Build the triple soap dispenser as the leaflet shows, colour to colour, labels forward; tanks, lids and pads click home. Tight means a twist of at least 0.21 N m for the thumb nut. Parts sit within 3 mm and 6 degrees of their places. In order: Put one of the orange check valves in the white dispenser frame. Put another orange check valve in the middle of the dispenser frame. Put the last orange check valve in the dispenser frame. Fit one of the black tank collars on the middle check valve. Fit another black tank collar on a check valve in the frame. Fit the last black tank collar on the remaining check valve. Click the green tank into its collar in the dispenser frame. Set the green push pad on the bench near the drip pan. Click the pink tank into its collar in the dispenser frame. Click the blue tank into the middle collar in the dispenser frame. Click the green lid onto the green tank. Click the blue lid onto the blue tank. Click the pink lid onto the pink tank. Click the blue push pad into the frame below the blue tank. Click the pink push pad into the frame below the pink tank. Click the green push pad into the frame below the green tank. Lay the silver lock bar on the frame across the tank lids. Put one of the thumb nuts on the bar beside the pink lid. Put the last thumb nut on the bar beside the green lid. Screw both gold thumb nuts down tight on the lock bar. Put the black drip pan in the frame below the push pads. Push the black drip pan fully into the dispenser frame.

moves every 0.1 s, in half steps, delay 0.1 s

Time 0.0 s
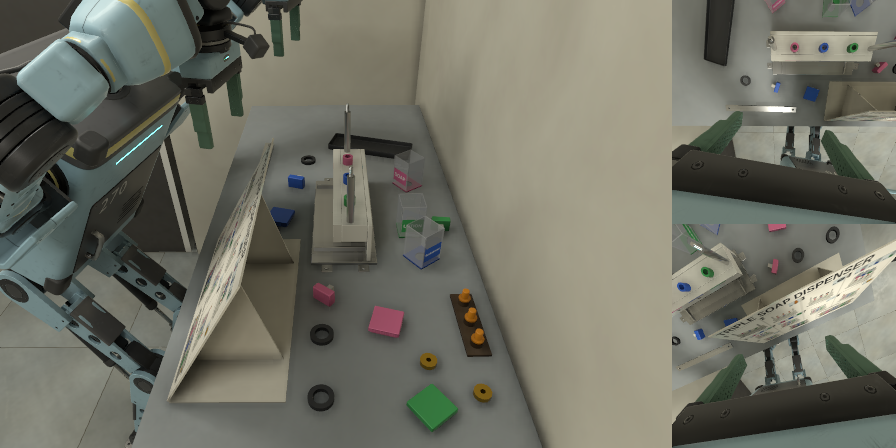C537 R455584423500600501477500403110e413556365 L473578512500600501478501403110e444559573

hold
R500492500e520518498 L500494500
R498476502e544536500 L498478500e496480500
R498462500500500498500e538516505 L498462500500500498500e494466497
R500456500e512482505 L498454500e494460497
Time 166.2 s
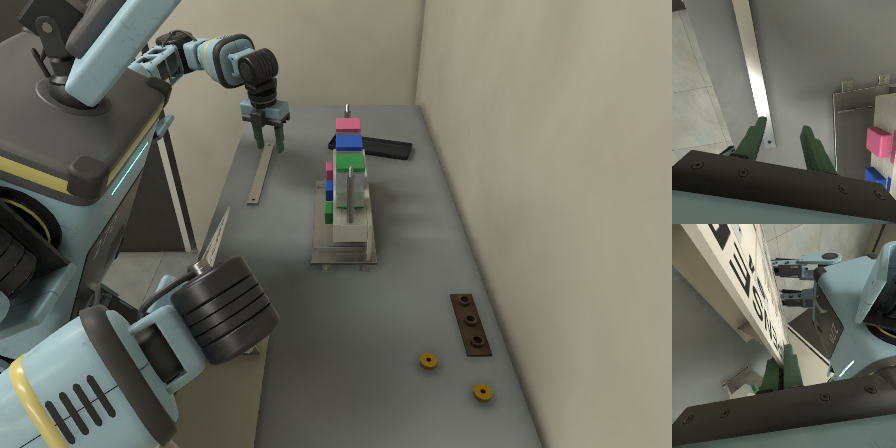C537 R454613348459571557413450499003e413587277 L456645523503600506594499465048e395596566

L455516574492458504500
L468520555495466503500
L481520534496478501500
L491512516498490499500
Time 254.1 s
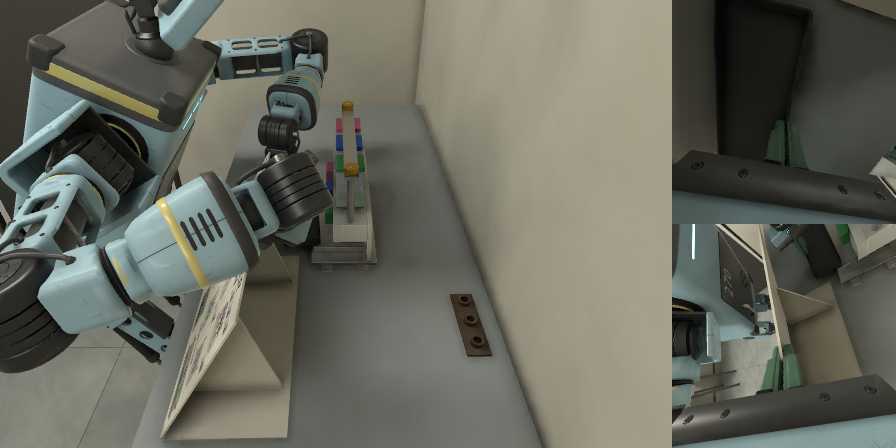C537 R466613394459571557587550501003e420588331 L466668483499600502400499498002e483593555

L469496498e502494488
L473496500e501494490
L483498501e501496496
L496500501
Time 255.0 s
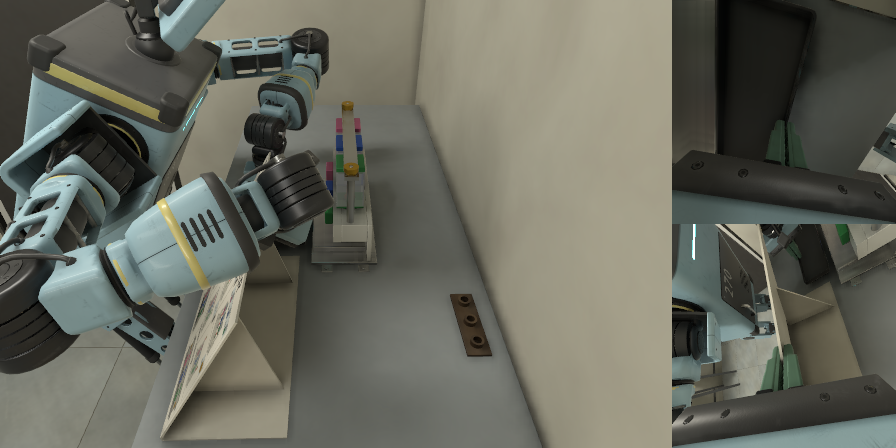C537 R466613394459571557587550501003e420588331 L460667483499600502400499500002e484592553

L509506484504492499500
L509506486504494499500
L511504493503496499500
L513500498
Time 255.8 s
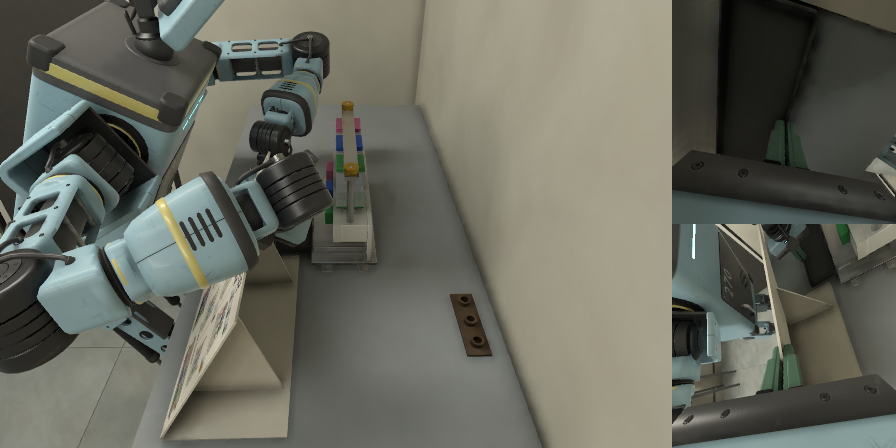C537 R466613394459571557587550501003e420588331 L463669480499600506400499497002e485593548

L523498501499496496500
L527500502499500496500
L530500504500500494500
L537500504500498494500
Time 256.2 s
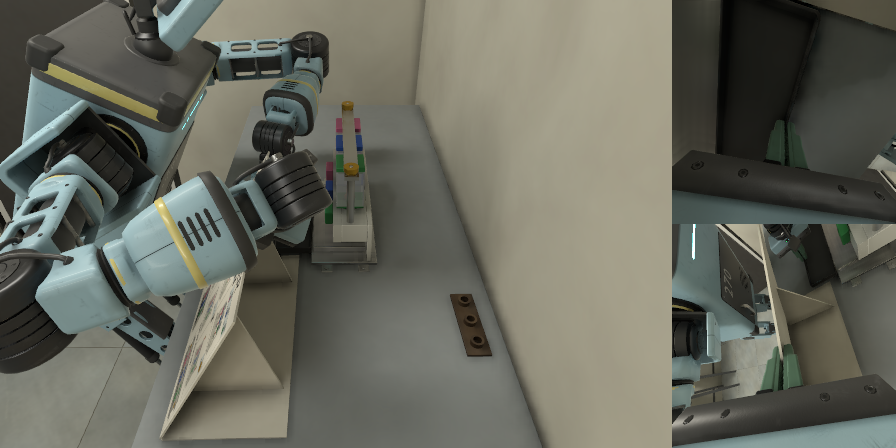C537 R465613394459571557587549501003e420588331 L464669480498600506400498500002e484594549

L539502504
L547502505
L546502502
L540504498
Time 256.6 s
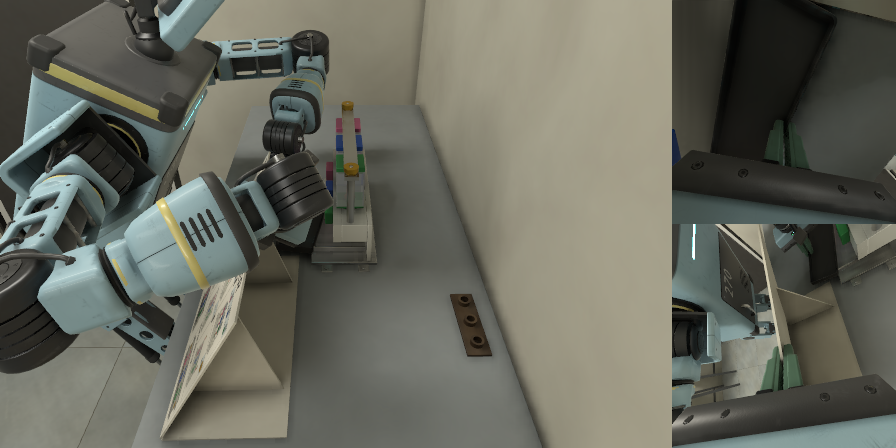C537 R466613394459571557587550501003e420588331 L471669481499600506400499503005e484593551

L530504497
hold
hold
hold
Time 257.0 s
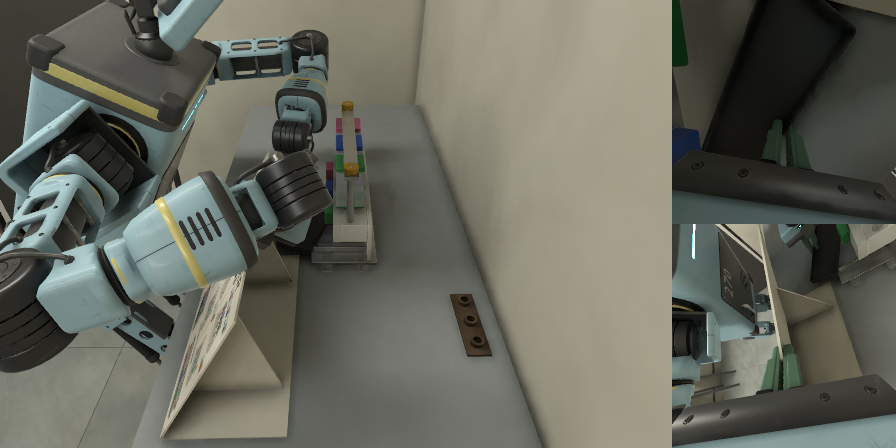C537 R466613394459571557587549501003e420588331 L475669481499600506400499504008e484593552

L504502495e501494498
L494500494e501492492
L482498496
L477496499
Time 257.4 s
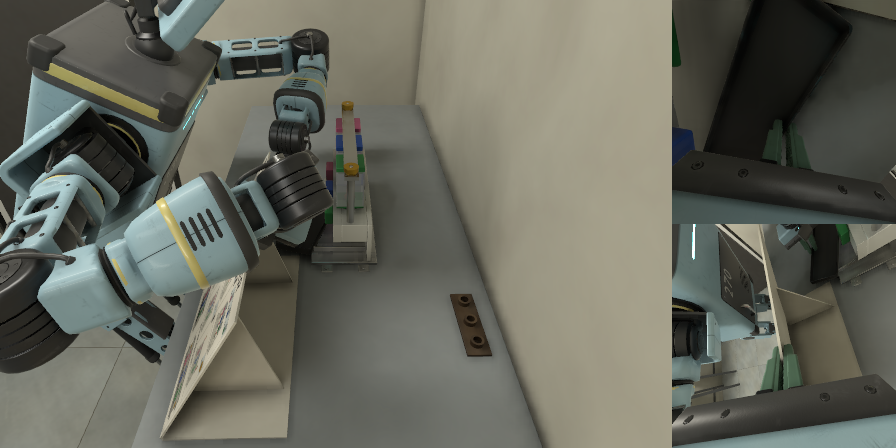C537 R466613394459571557587550501003e420588331 L473669481500600506400500503007e484592551

L475496500
L474496502
L474496502
L474496502
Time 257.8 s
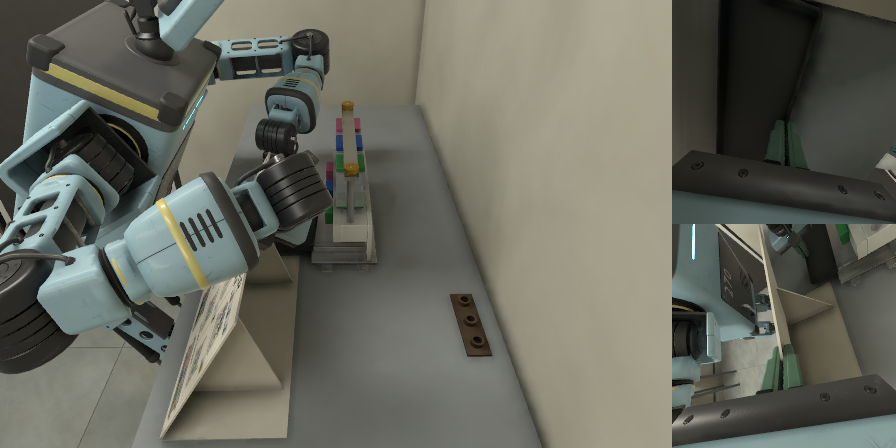C537 R466613394459571557587550501003e420588331 L466668481500600506400500502002e484592550

L470496501
L472496501
L483498501
hold
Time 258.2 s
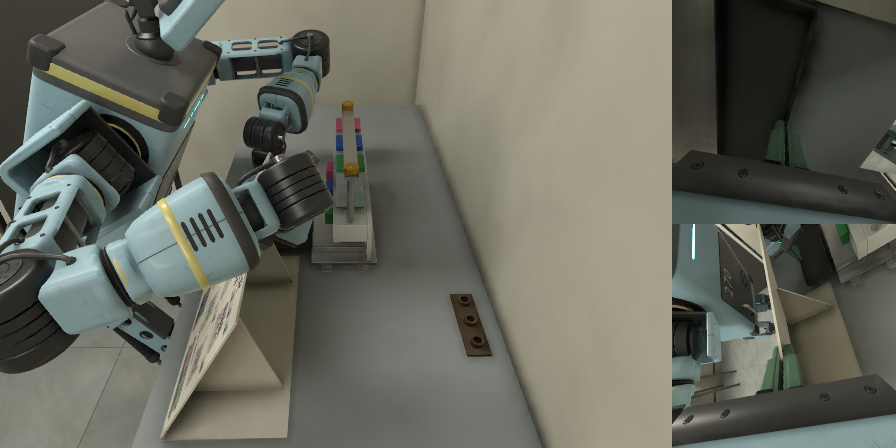C537 R466613394459571557587550501003e420588331 L460667481500600506400500499002e484592549

hold
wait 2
L505506504500496500500
L513510506500490500500
L513508504
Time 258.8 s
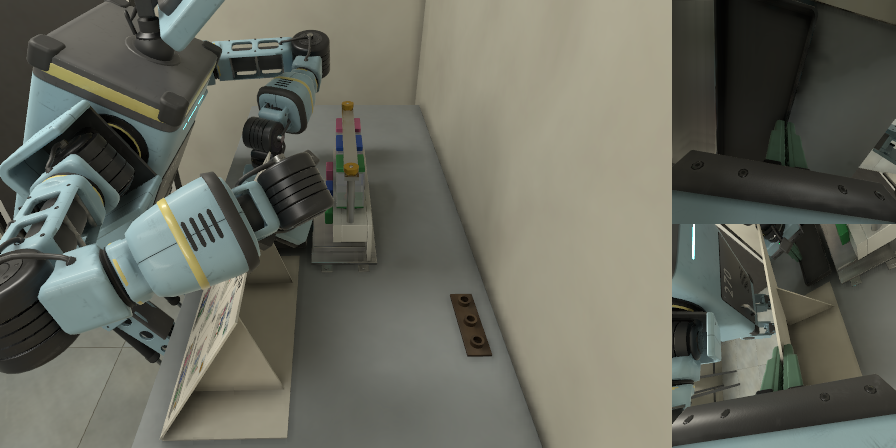C537 R466613394459571557587550501003e420588331 L461668482500600506400500498002e484593549

L512502502
L513500500
L513500500
L511500497
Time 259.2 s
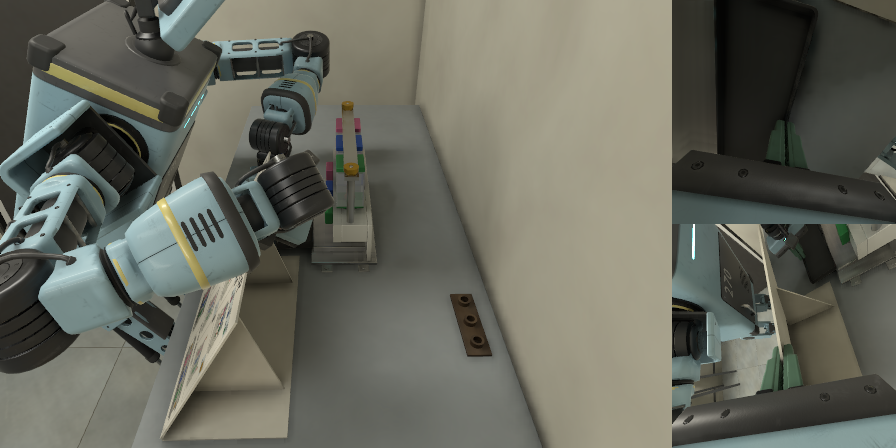C537 R466613394459571557587550501003e420588331 L464669482500600506400500495002e484593550

L511500497
L511500499500502500500
L510500503500506500500
L509500505500508500500
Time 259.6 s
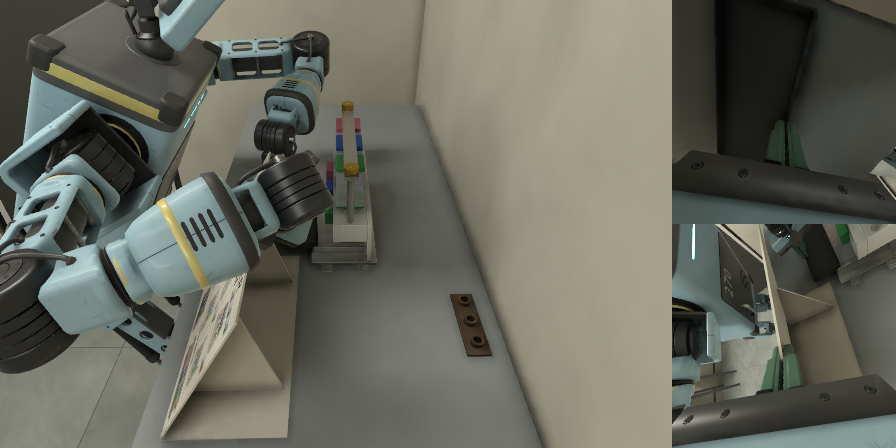C537 R466613394459571557587550501003e420588331 L466669482500600506400500496002e484593551

L515500507500508500500e498490506
L532500506501508498500
L547500505
L549502505
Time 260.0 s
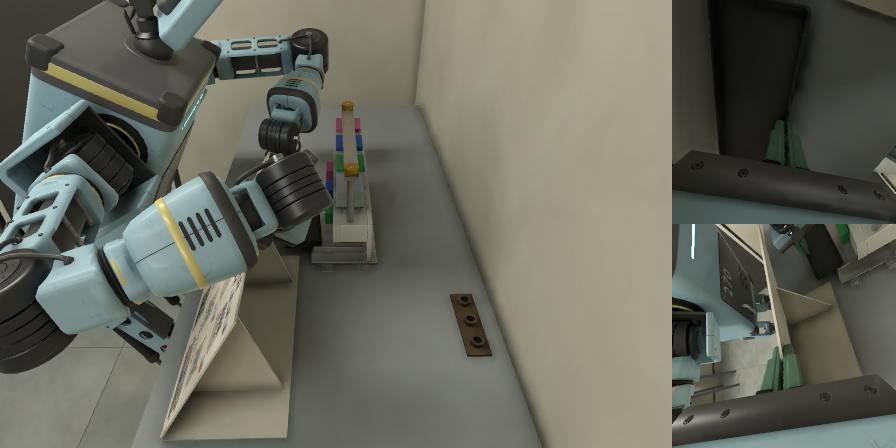C537 R466613394459571557587549501003e420588331 L468669482499600506400499497003e484592552

L543504504
L530504505
hold
hold
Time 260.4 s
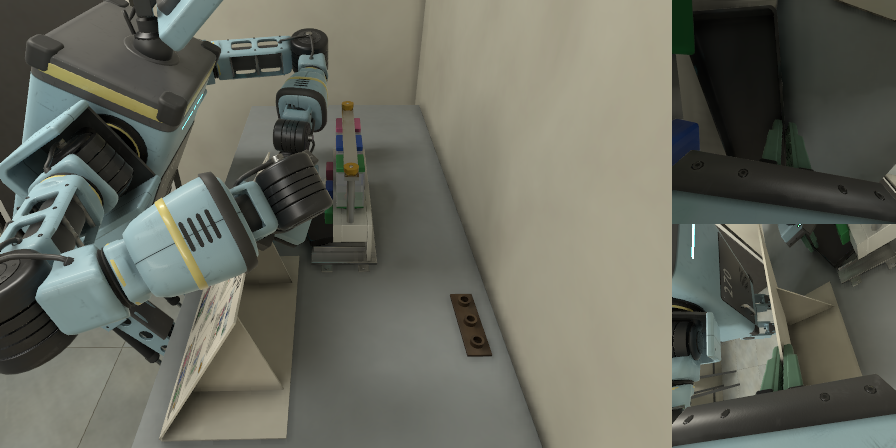C537 R466613393459571557587550501003e420588331 L475669482498600506400499497008e484593553

hold
L504500508
L493498508
L484496505
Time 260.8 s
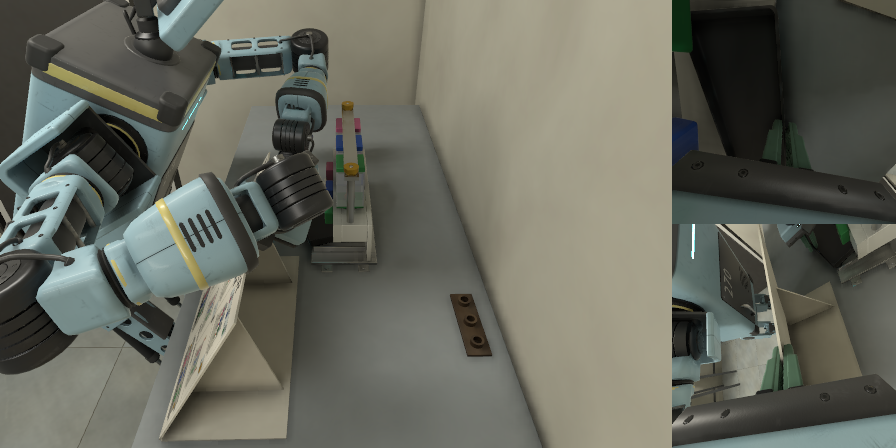C537 R466613393459571557587550501003e420588331 L474669482499600506400499497007e484593553

L476496503
L473496500
L473496500
L473496498
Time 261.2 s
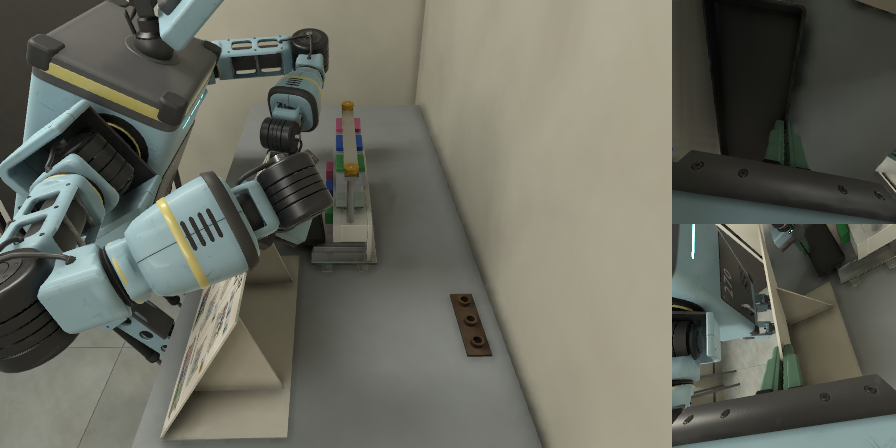C537 R466613394459571557587550501003e420588331 L467668483499600506400499497003e484593553

L473496498e502492488
L471496499e502492492
L472496501500504500500e501496492
L483498501
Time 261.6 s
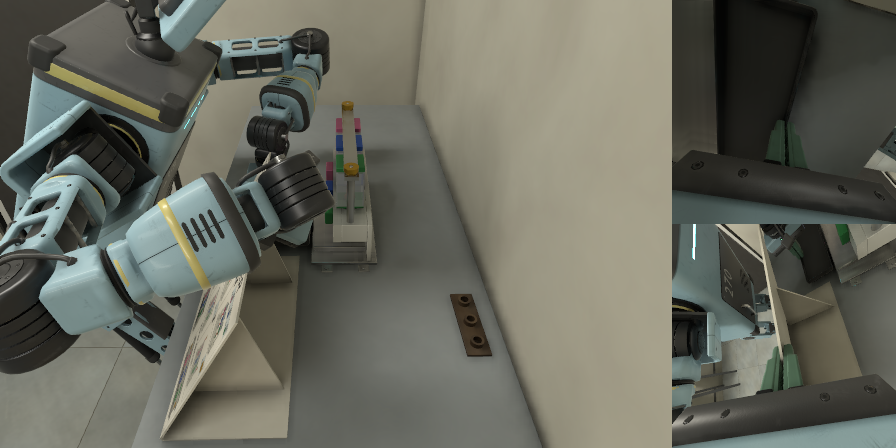C537 R466613394458571557587550501003e420588331 L461667483500600506400500500002e484592551

hold
L500500500
hold
hold
L506504502500494500500
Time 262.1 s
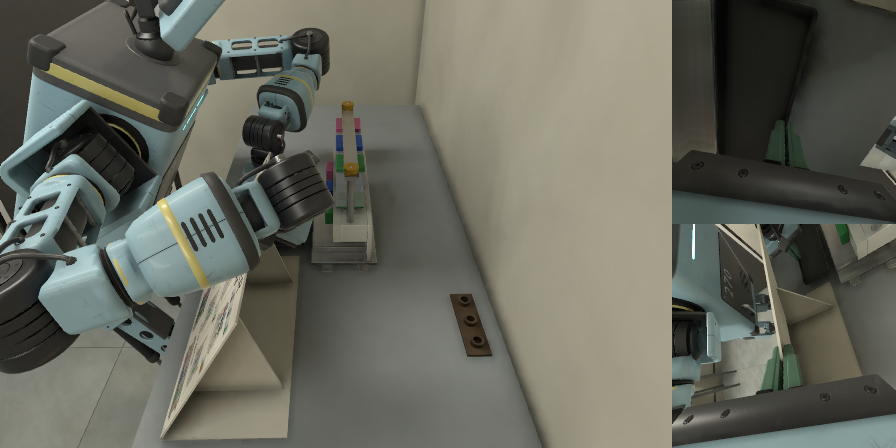C537 R466613394459571557587550501003e420588331 L460667483500600506400500501002e484592550

L511508504501488498500
L513506504501490498500
L512502502
L511500499
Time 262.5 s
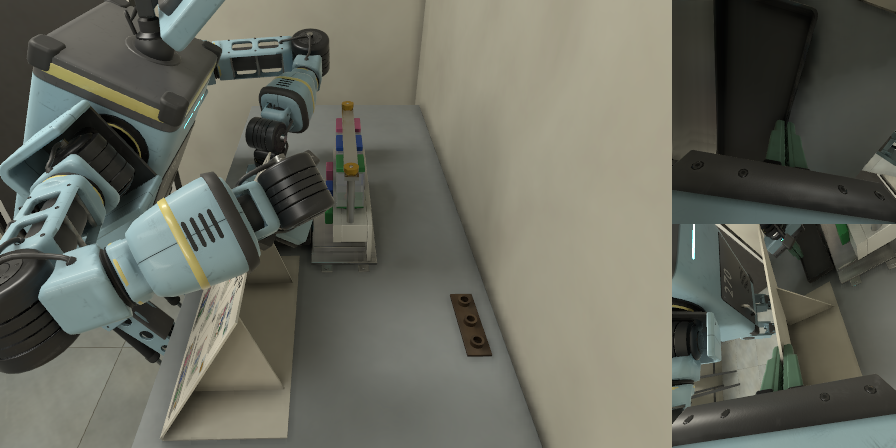C537 R466613394459571557587550501003e420588331 L462668484500600507400501495002e484592551

L511500499
L511500499
L509500497
L509500497
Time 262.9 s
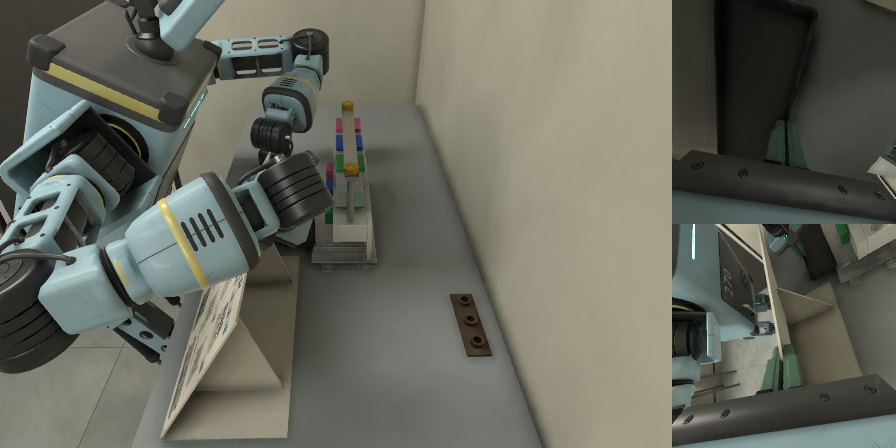C537 R466613394459571557587550501003e420588331 L464669484500600507400501495002e484592552

L509498499500502500500
L510498503500504500500
L509500505500506500500
L513500506499508497500
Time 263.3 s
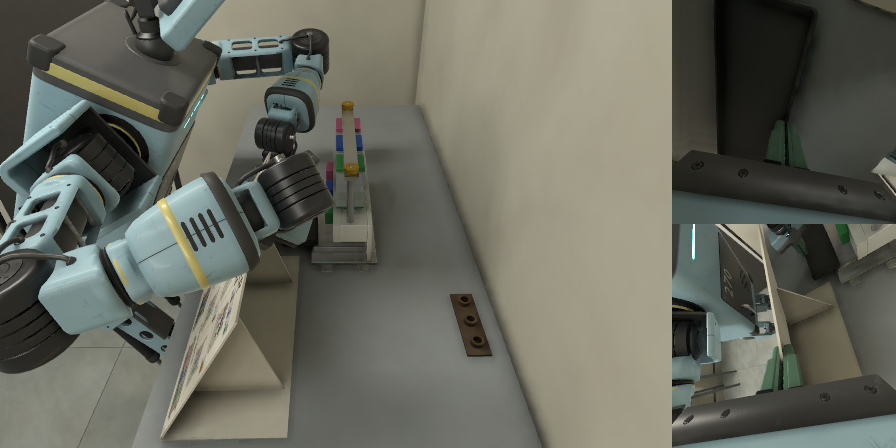C537 R466613394459571557587550501003e420588331 L466669483500600506400500496002e484592552

L519500506499510497500
L536500505
L547500505
L547502503
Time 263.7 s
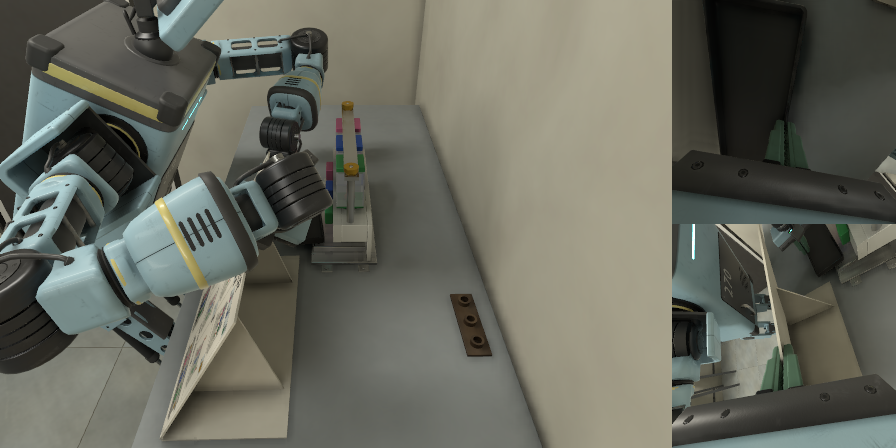C537 R466613394459571557587550501003e420588331 L469669484499600506400499498004e484593554

L539504504
L527504507
hold
hold
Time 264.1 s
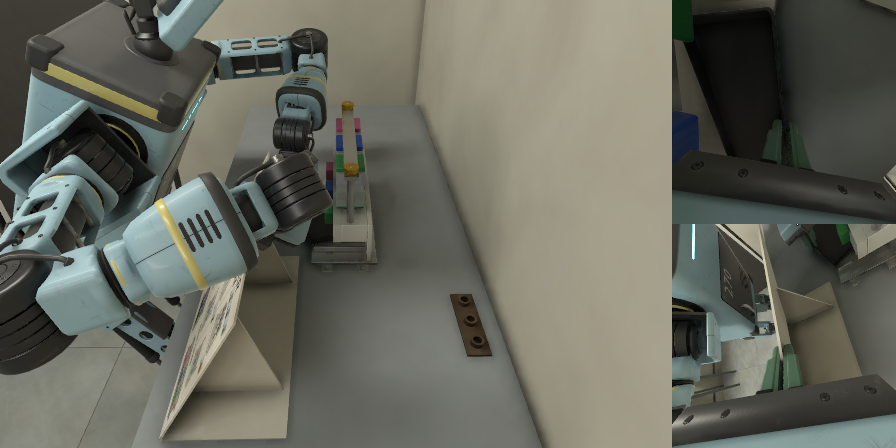C537 R466613393459571557587550501003e420588331 L474669483499600505400499497008e483593555

hold
L503500509
L492498510e500486500
L485496508
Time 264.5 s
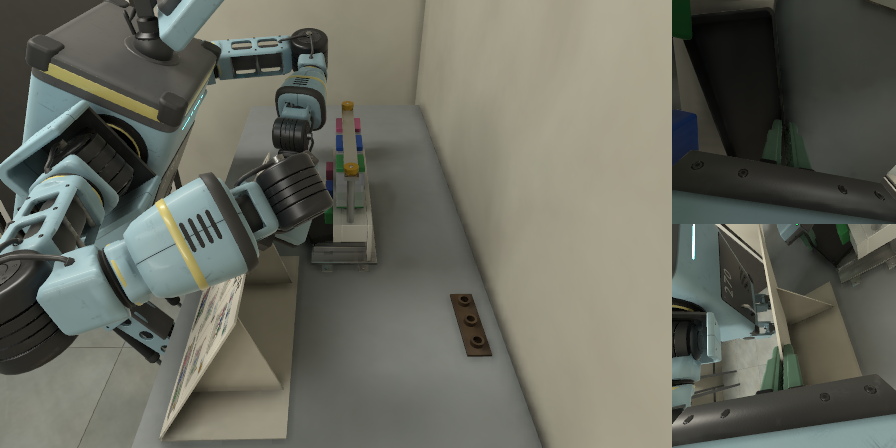C537 R466613393459571557587550501003e420588331 L474669484499600505400499498008e483593555

L478496503
L475494500
L475496500
L475496500
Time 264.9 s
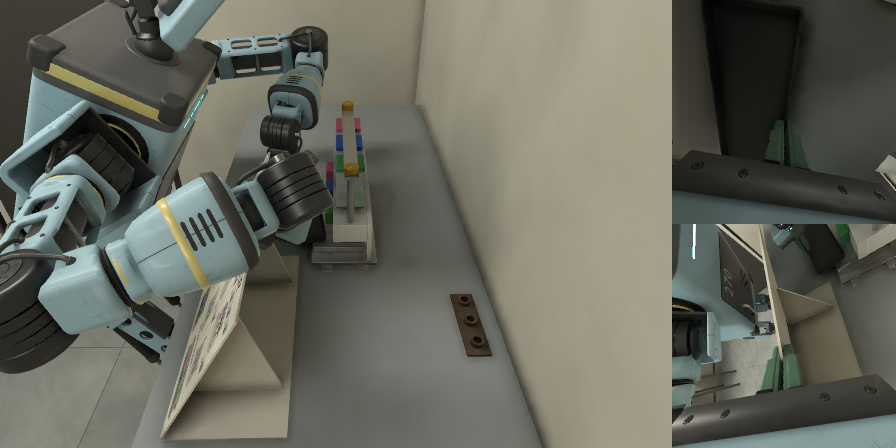C537 R466613394459571557587550501003e420588331 L467668485500600506400500498003e483592555

L473496498
L469496498
L472496501
L485498501
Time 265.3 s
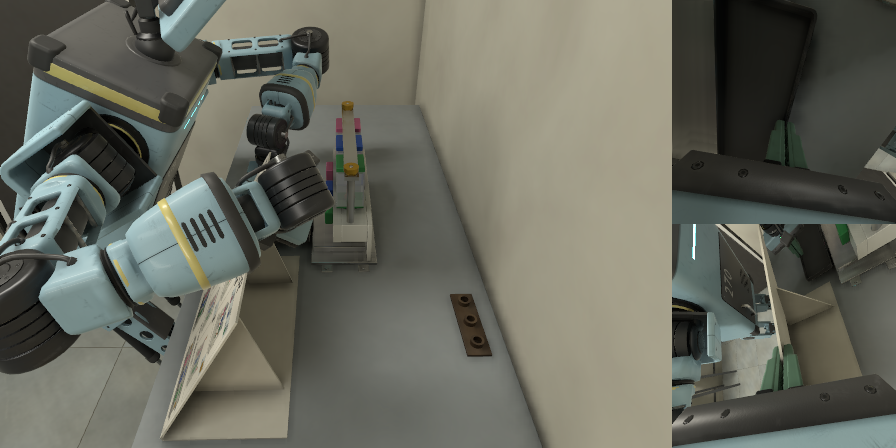C537 R466613394459571557587550501003e420588331 L461667485501600506400501501002e484592553

L496500501
hold
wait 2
L505504491500496500500
L507508484500492500500
